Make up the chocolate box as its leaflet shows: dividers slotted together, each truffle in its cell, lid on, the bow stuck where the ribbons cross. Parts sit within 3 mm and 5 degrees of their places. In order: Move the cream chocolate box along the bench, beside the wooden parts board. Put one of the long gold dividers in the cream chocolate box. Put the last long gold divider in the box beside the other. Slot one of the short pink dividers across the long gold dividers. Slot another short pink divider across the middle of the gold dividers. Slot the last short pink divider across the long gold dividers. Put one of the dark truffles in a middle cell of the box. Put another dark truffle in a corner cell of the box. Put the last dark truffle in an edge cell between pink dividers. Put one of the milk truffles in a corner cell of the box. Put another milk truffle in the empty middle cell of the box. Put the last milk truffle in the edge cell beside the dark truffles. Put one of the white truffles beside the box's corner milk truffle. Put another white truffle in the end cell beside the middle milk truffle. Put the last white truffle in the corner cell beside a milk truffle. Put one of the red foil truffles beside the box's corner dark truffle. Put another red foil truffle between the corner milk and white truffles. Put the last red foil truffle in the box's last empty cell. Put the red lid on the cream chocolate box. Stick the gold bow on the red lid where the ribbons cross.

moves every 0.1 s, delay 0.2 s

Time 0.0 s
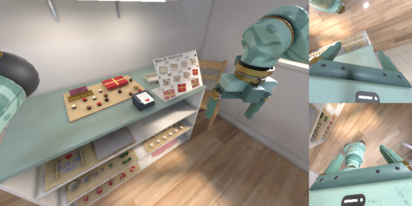C538 R553567318500600499600500497110e613524279 L359578279500600499400500503110e425527309 E501539

hold
R500500499 L498499499500501501500
L488499498498503504500
L472497495494508509500
L454493492490514515500
L437488491486519520500
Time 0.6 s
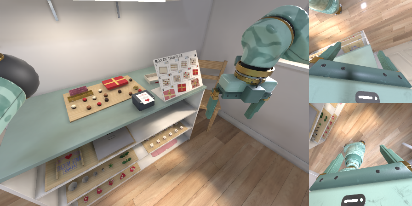C538 R553568318500600499600500497110e613524279 L353578278493600495401494509110e423529309 E501539

L422480492480524525500
R500499500 L411469496474529529500
L405459505467533531500
L406453518462536531500
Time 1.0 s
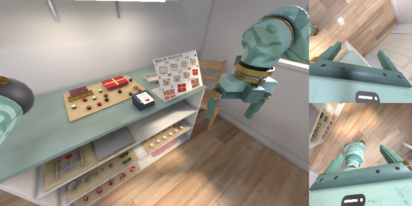C538 R553567318500600499600500497110e613524279 L320569275455587477418470548110e411544307 E501539

L412451534457539531500e465547475
L422457550452540530500e464548468
L436473563450539527500e465544462
L449493568451538524500e466537458
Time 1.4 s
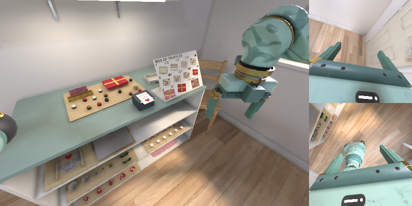C538 R553567318500600499600500497110e613524279 L282549290411539475471494595110e394562297 E501539

L460515565452536521500e468530455
L471535553454532517500e471523454
L478549538457529513500e473516455
L482554518464523510500e476508459
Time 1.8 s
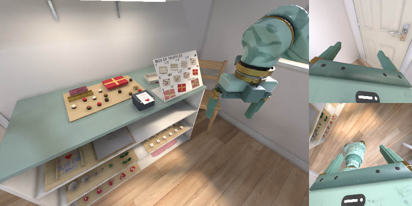C538 R553567318500600499600500497110e613524279 L264554318401504511511560579110e380574279 E501539

L485553502469519508500
L487547490474515506500
L489536484479510504500
L491526484485507503500
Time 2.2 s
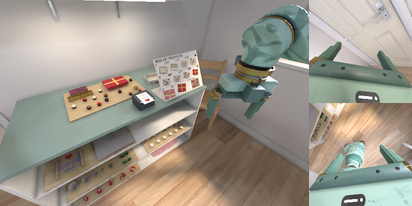C538 R553567318500600499600500497110e613524279 L257577321407503537518591536110e371575263 E501539

L494517488490505502500
L498508494
hold
hold
